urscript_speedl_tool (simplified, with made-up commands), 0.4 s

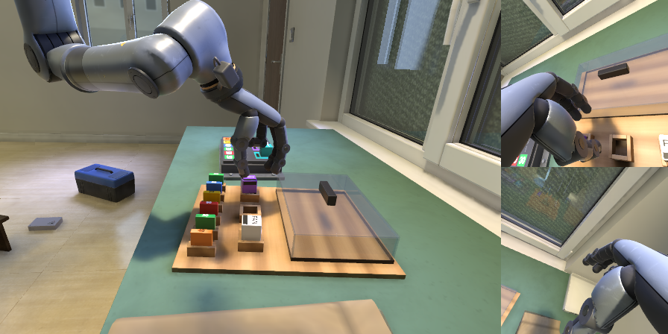R 63 -314 253, 0 100 0, 99 0 -13, 96, tips 17 -13 122, 29 106 124, 6 107 125, -18 107 121. L 22 174 456, 1 100 -1, -85 1 -53, 40, tips 17 -19 123, 26 -75 125, 6 -75 125, -13 -40 66. Camera 1054, 2 36 93, 100 -5 0

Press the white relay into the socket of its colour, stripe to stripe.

right: speedl(in_tool([0.000, 0.000, 0.000, 0.00, 0.00, 0.00]), a=5)
right: rq_move(0)
right: set_thumb([0.000, 0.000, 0.000])
right: set_index([0.000, 0.000, 0.000])
right: set_middle([0.000, 0.000, 0.000])
right: set_ring([0.000, 0.000, 0.000])
left: speedl(in_tool([0.109, 0.086, 0.003, 0.00, -0.02, 0.74]), a=5)
left: rq_move(149)
left: set_thumb([0.000, 0.000, 0.000])
left: set_index([0.000, 0.000, 0.000])
left: set_middle([0.000, 0.000, 0.000])
left: set_ring([0.000, 0.000, 0.000])
